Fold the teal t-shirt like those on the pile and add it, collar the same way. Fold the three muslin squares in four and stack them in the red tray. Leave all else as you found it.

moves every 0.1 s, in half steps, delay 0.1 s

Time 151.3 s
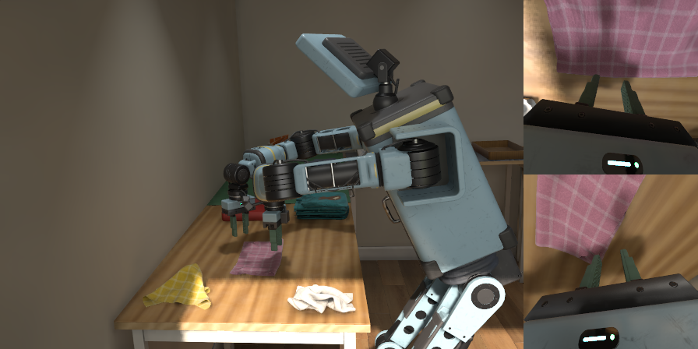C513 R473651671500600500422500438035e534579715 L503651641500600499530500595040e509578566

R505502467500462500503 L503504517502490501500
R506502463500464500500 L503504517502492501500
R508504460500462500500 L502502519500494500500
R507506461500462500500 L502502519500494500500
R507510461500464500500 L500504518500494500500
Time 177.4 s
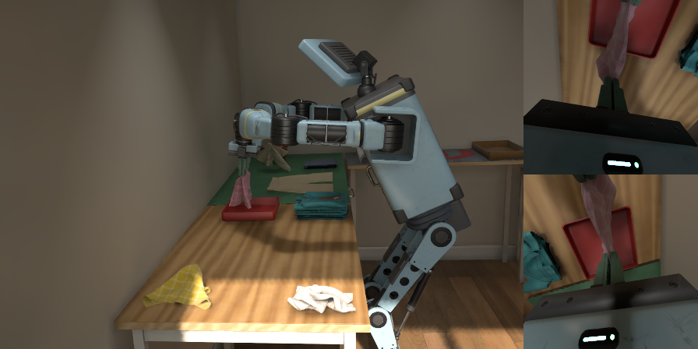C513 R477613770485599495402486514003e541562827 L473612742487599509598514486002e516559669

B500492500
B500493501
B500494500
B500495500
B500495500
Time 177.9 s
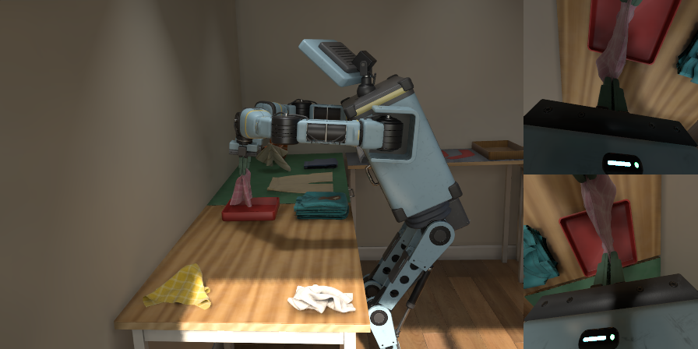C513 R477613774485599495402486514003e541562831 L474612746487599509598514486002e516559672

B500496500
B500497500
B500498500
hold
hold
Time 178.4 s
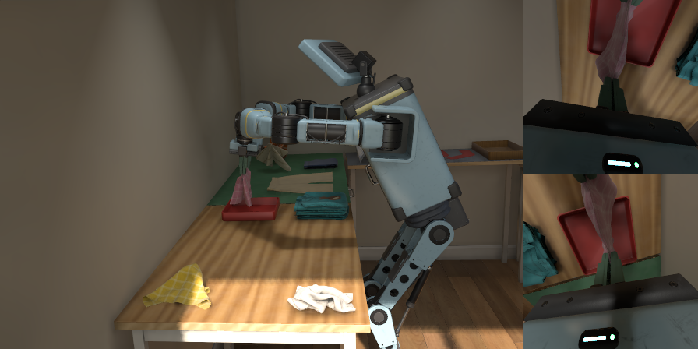C513 R477613776485599495402486514003e541562832 L474612748487599509598514486002e516559674

hold
hold
hold
hold
hold
hold
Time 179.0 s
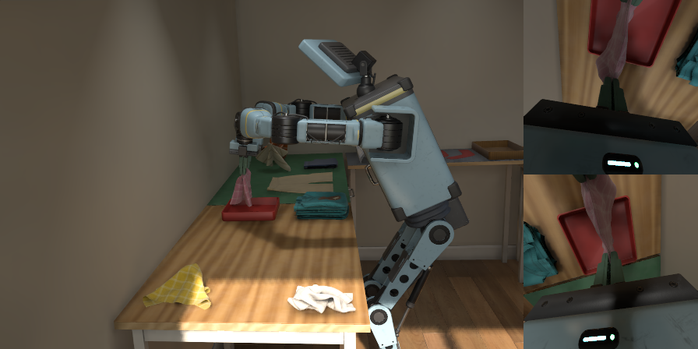C513 R477613776485599495402486514003e541562832 L474612748487599509598514486002e516559674

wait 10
R495500520502500505500 L495500520500500504500
R489500541501500512500 L489502541501500512500
R482504560502500519500 L485504559502500519500
R479506567504500524500 L479506567503500526500
R474508559503500526500 L474508559504500529500
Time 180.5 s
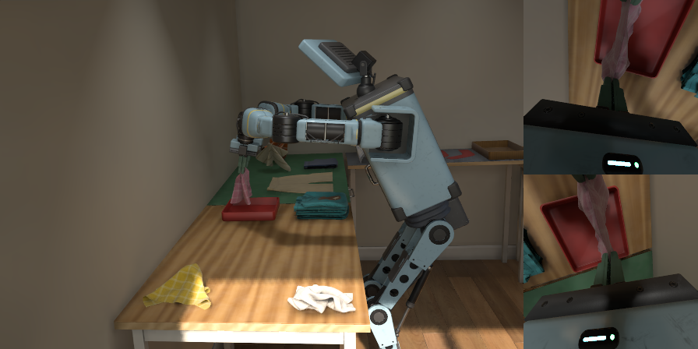C513 R474614787473596497405473513003e547563841 L471613759475596510595526486002e518560683

R470514543502500528500 L470512543504500529500
R467530527503500530500 L467528527504500529500
R469542518505502531500e514522518 L470542517504500529500e500514504
R475540510504502524500 L476540509504500524500
R485526504502500514500 L485528504503500517500
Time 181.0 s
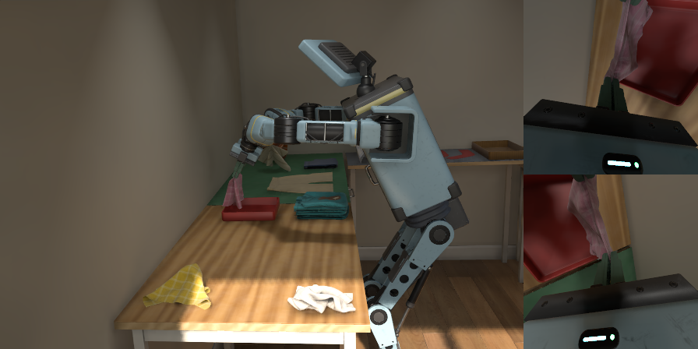C513 R466622794449586500415449512003e551568847 L463620767452586514586550488002e518563688

R493514501501500507500 L493516501
hold
hold
hold
hold
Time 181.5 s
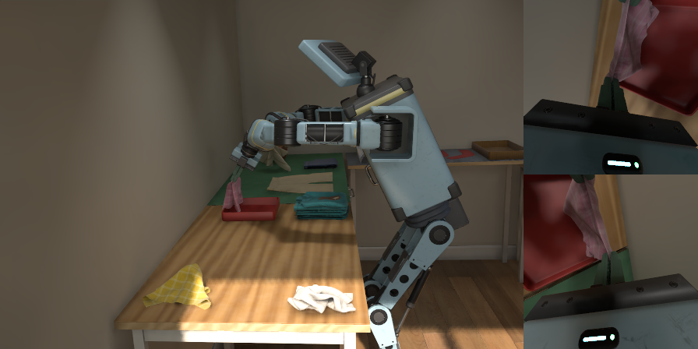C513 R466624794446584500416447512003e552569847 L462622767449585514584553488002e518565688

hold
hold
hold
hold
hold
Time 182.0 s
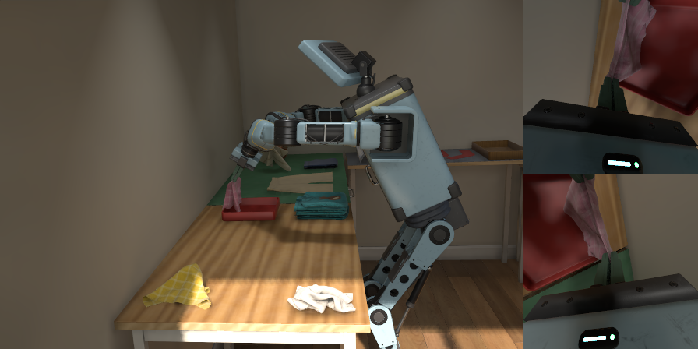C513 R466624795446584500416447512003e552569847 L462622767449585514584553488002e518565688

hold
hold
hold
hold
hold
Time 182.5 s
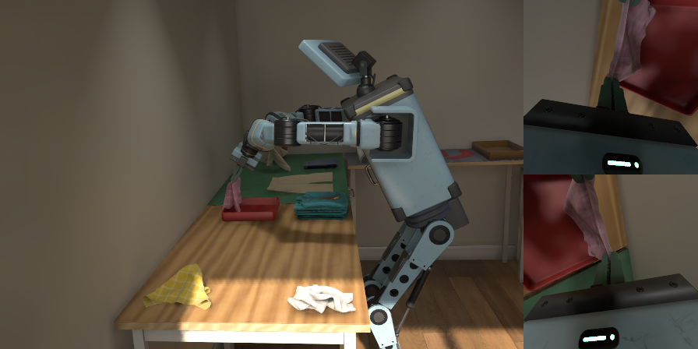C513 R466624794446584500416447512003e551569847 L462622767449585514584553488002e518565688

R485500504499500502500 L484498501499500502500
R469502505 L468498502
R458506504501500503500 L458502504501500503500
R458510504 L458506504
R469520505501500503500 L470516503
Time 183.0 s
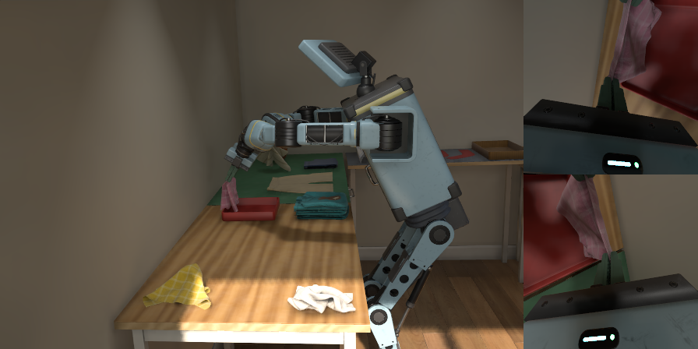C513 R458625796445584500417446512003e548571843 L454623768448584514583554488002e520567692

R485530504 L486526502
R511528501 L509524500
R530518497 L531516495
R541512493e516498518 L541510493
R543516494 L541514493
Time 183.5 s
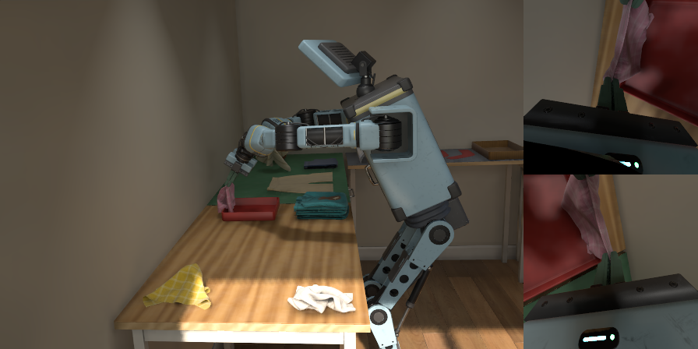C513 R461631795445583500417445512003e550573845 L458628767447584515583554488002e519569690

R542520496 L543518494e494494480
R542524496 L543524494e494498480
R542526496 L543524494e495502482
R542530496 L543530494e497508488
R542532496 L543536494
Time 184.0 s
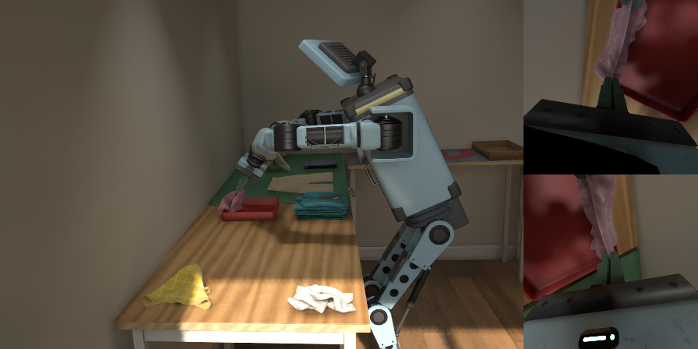C513 R473637793444583500417445512003e555576849 L469634766447584515583554488002e518569685

R542536496 L542540496
R540538495 L540540495
R537536496 L538536494
R536536495 L536536495
R531532495 L531532495
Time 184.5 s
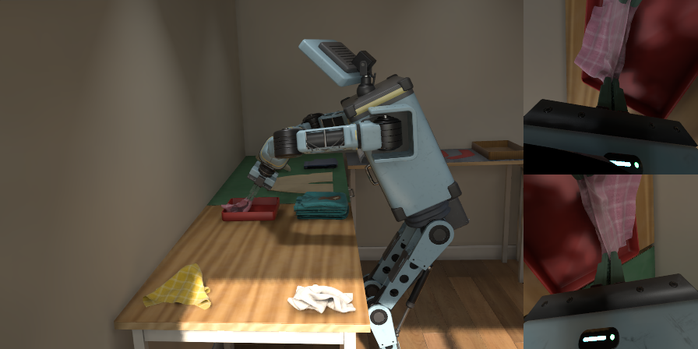C513 R484647792445583500417445512003e559581852 L480644764447584515583554488002e518574683

R523522498 L524524496
R515516501 L516516499
R507508499 L509508500
hold
hold
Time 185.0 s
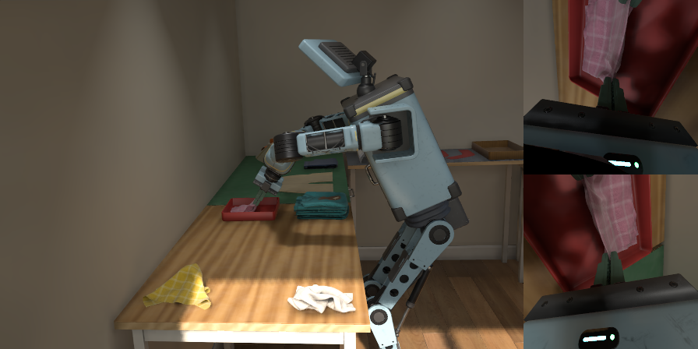C513 R487651791445583500417445512003e560584853 L484648764448584515583554488002e518577683

hold
hold
hold
R506504501 L505506498
R513510500501500498500 L512512497e500500504
R519518498 L519518498
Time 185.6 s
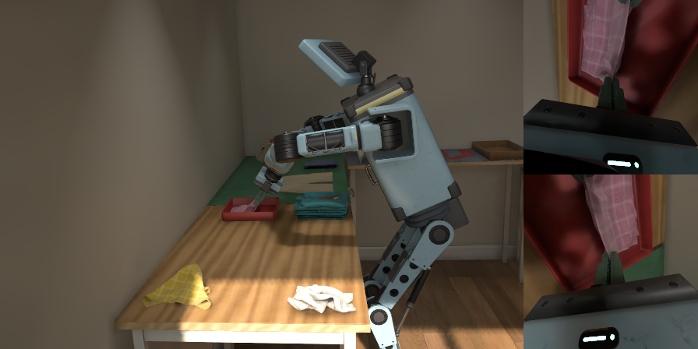C513 R489652791445584500417445511003e560584853 L485650763448584515583554488002e518577683

R521520497499500497500 L523522498499500497500
R523522498499500497500e504504502 L524524496
R521520499 L521522497499500497500
R516518499501500498500 L517518497499500497500
R514516498 L514518498
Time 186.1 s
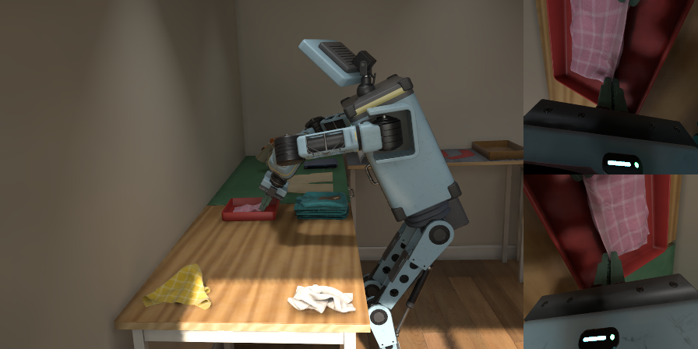C513 R494657791447585500416447512003e562586853 L491655763449585514584552488002e518580683

R510510498499500497500 L510514498
R504506500 L505508498501500498500
R502502501
hold
hold
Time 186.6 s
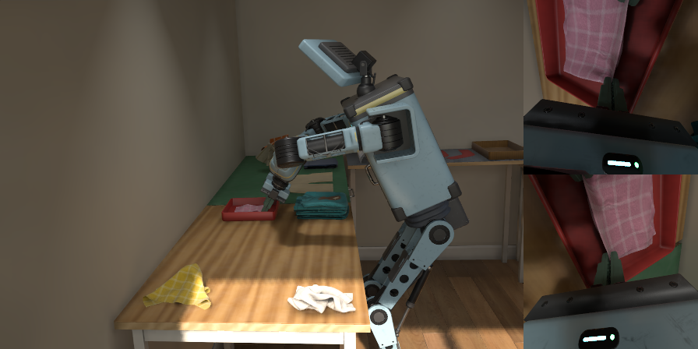C513 R496659790448585499415448512003e562587853 L492657763450586515585551488002e518581683

R500500500500500500510 L500500500498500499510
R500500500500500500504 L500500500500500500505
R500500500500500500505 L500500500500500500509
hold
hold
hold
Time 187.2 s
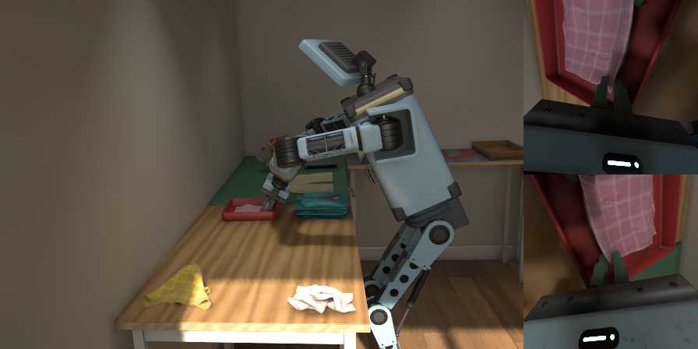C513 R496659790448585499415448512012e562587853 L492657762451586514585551488012e518581683

R500500500500500500504 L500500500500500500504
hold
R502498501 L502498501
R507492499 L507492499
R512484497501500498500 L514482498
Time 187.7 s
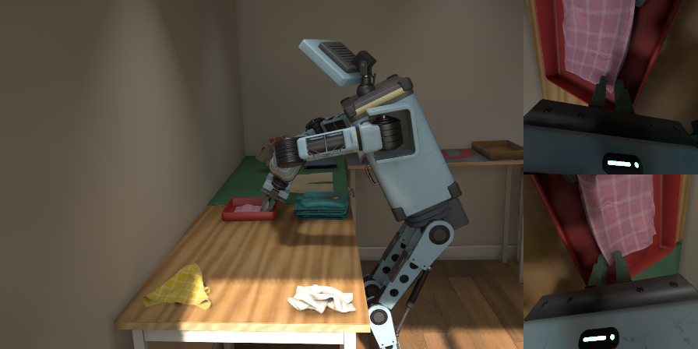C513 R496658790448585499415448512016e562586854 L493657762451586514585551488016e518581683

R517470497 L517470497499500497500
R518458500500500496506 L517458497500500496506
R513444504498500486500 L509444495498500486500e493460488
R506432507496500476503 L502432490496500476508
R500424513496500471500 L497422488496500471500
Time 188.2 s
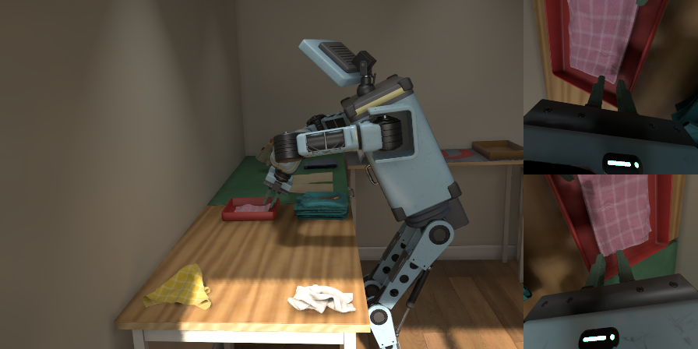C513 R500647791454589499412455512025e563579856 L496646761457589513589544487025e517572679

R499422517496500471500e496446505 L494422484496500471500
R496424522497500474500e496450500 L487426481497500474500
R491434523496500476503 L485434480498500477503
R491450518496500480500 L484448483498498481500
R494468513498500486500 L488470488498500486500
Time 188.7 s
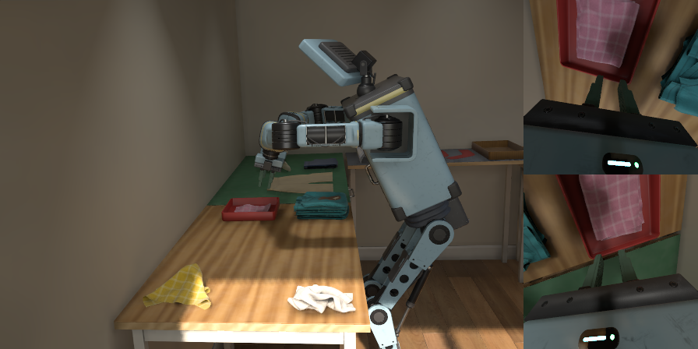C513 R498628796477597495403478514028e562568856 L494626756480597510597522486028e516564675

R496482509 L494484495
R498494504
L500500500
hold
hold
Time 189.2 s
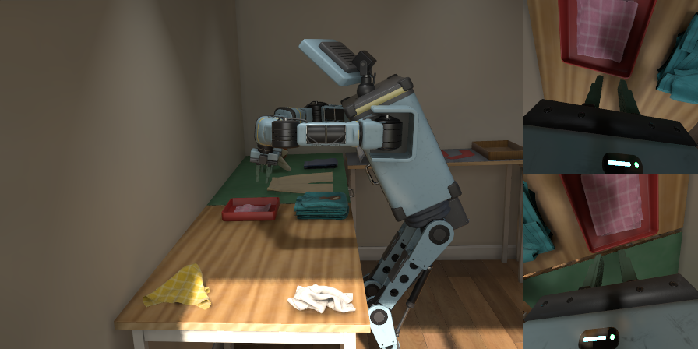C513 R498624797481598495403482514028e562567856 L492623755484598509597517486028e516563674

B500501500
B499504500
B499507500
B499509500
B498511500
B497514500
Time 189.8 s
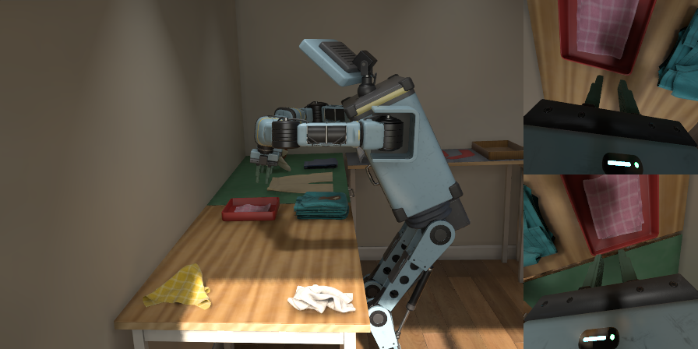C513 R498625794481598495403482514028e562567852 L492623751484598509597517486028e516563670

B497517500
B497519500
R499500497 B497521500
B496524500
B496526500
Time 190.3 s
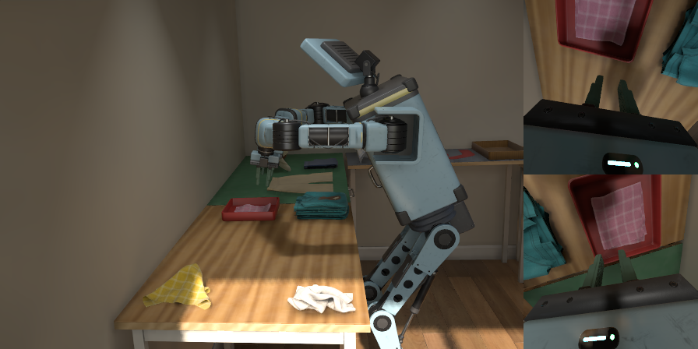C513 R498625783481598495403482514028e562567841 L493623741484598509597517486028e517563659

B496528499
B495529499
B495531500
B495533500
B494534500
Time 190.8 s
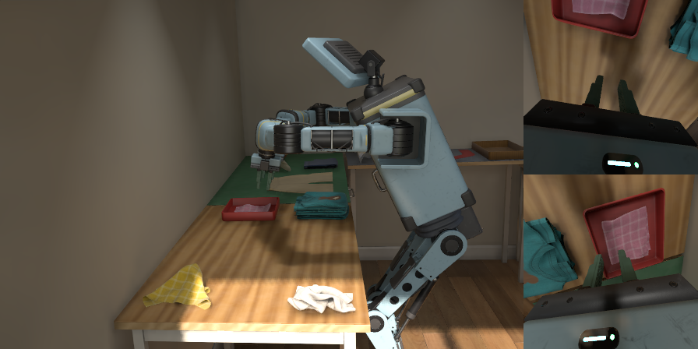C513 R499625766481598495403482514028e563567825 L494623724484598509597517486028e517563643

B494536500
B494537500
B494537500
B494538500
B494539499
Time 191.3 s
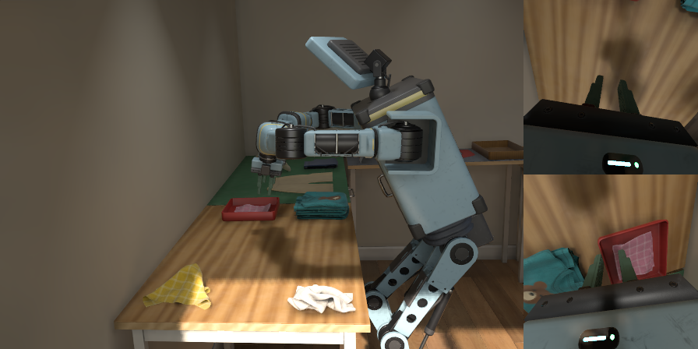C513 R500625746481598495403482514028e564567804 L495623704484598509597517486028e518563622

B493540499
B493540500
B493540500
B494539500
B494539500
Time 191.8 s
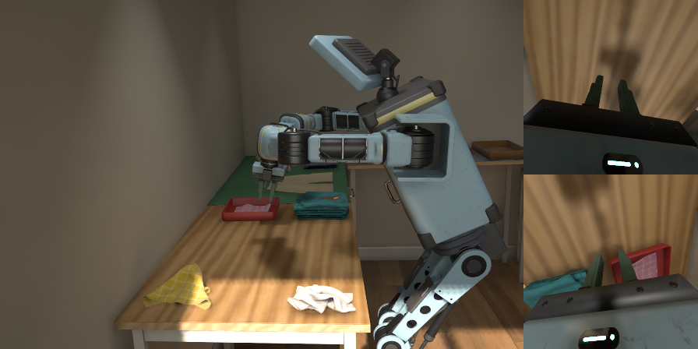C513 R501625723481598495403482514028e565567782 L496623682484598509597517486028e519563600

B494539500
B494539499
B494538499
B494536500
B494535500
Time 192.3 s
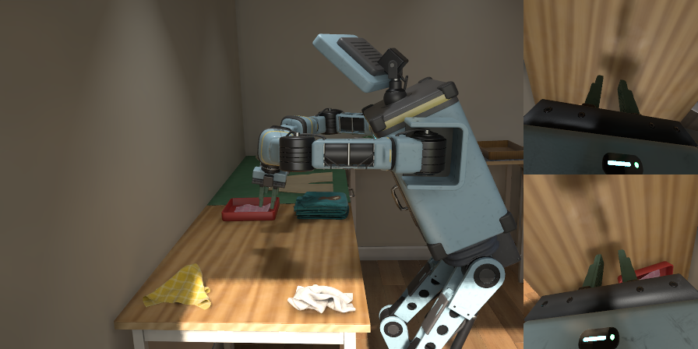C513 R502625702481598495403482514028e566567761 L496623660484598509597517486028e520563579

B494534500
B494533500
B495532500
B495530500
B496528500
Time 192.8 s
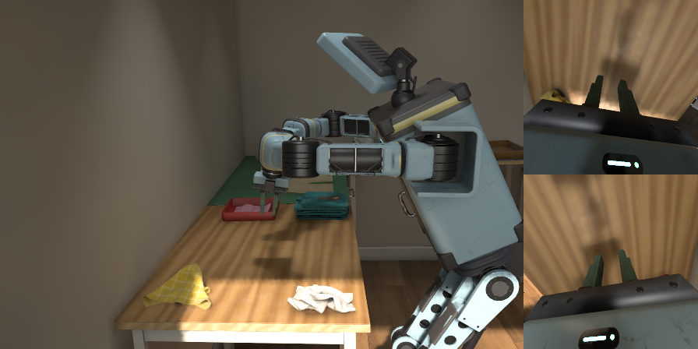C513 R503625684481598495403482514028e567567743 L497623642484598509597517485028e520563561

B496525500
B496523499
B496521499
B497519500
B497517500
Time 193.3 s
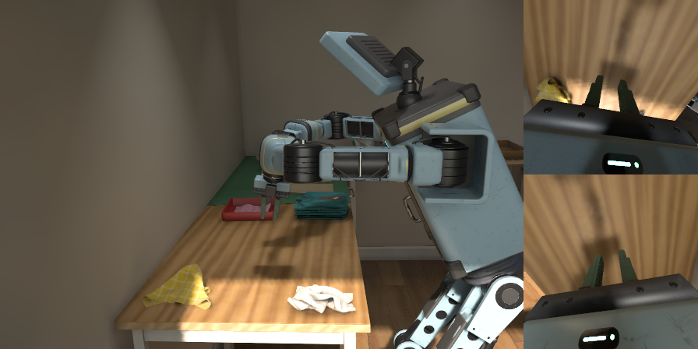C513 R503625672481598495403482514028e567567731 L498623630484598509597517485028e521563549

B498515500
B498512500
B499509500
B499506500
B499504500
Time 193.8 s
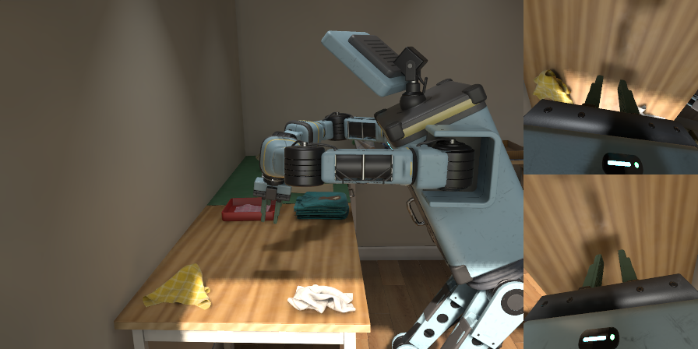C513 R504625666481598495403482514028e568567724 L498623624484598510597517485028e521563543

hold
hold
hold
hold
hold
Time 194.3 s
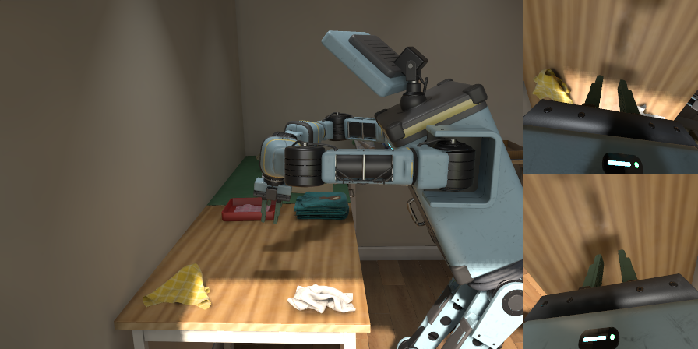C513 R504625666481598495403482514028e568567724 L498623624484598509597517485028e521563542

R502500496 L502500496
R512500479501500498500 L507500481
R522500458 L514500462499500497500
R534502430502500496500 L525500439498500495500
R544504412501498494500 L531500422496498494500
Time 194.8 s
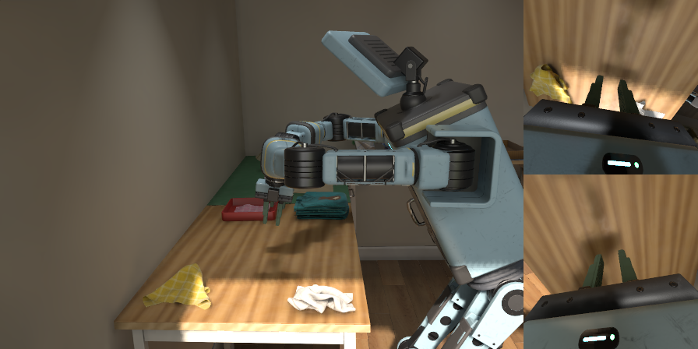C513 R508625657483598496402483515028e564567721 L501623616486599509598516485028e521563534

R547504407502498492500 L533502416496498494500
R545506411502500492500e453496449 L532502420496500494500e508492426
R544508412502500492500 L533502422496500494500
R544508412501500494500 L531502422496498494500
R543510414501498494500 L530504423497498492500
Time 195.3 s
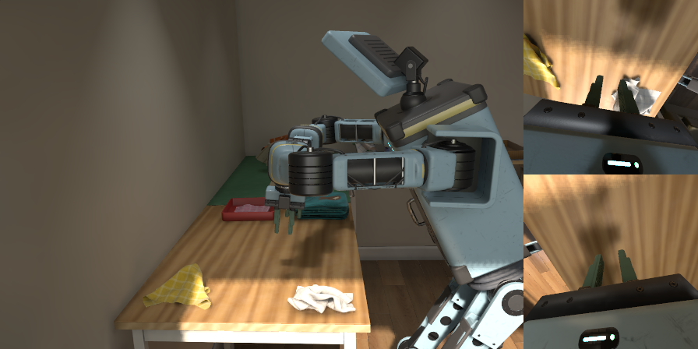C513 R520626632489599497401490514028e552568707 L509624594491599506599510486028e523562514

R541512418502498492500 L529502425495500491500
R538514421502500492500 L529502425494500493500
R537514422501500494500e467506429 L528504427496498494500e526494437
R538516425501498494500e471506426 L527504429496498494500
R535516426501498494500e474510428 L526502432496500494500
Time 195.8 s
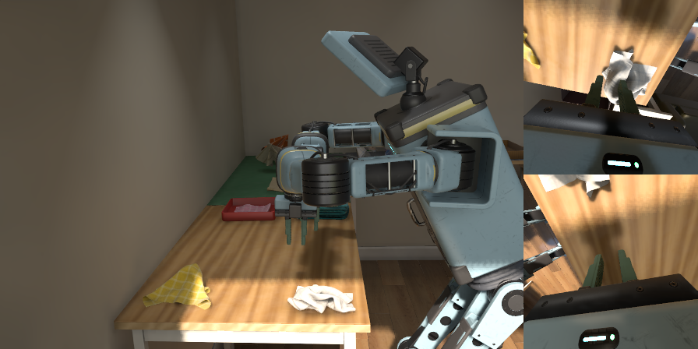C513 R531630610495600498401496512028e542570688 L517624573497600502599504487028e530562496

R534516428501500494500 L526504432496500494500
R534518430501500494500 L526504432496498494500
R533524427 L526504432
R533532425501500498500 L526506432
R534540423 L524508432
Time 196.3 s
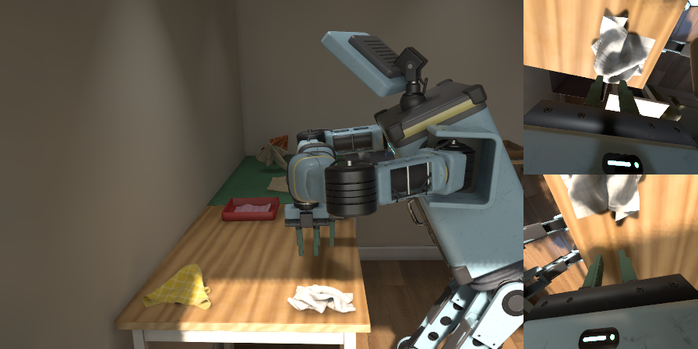C513 R540636590500600500401500512028e537575667 L524626554500600500599500488028e541564479

R534544423 L523510433
R531550431 L523510438
R525552443 L520510443e555502453
R517552459 L518510453e549500461
R510550474 L514508462e541502471
